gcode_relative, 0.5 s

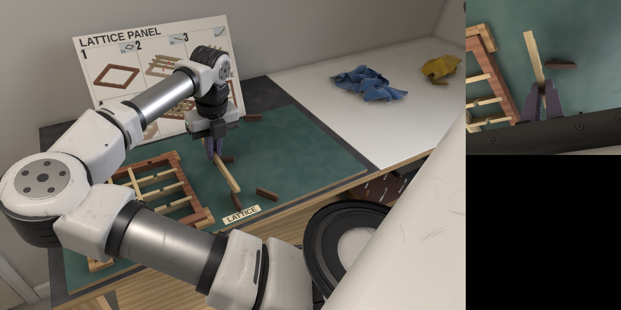R 646 -172 73, 0 -1 -100, -35 -94 1, 8. Camera 233 204 567, 51 -55 -67, -72 -69 2

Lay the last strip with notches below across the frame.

G91 G1 X42.1 Y105.5 Z-11.4 A0.0 B0.0 C0.0 S0.0
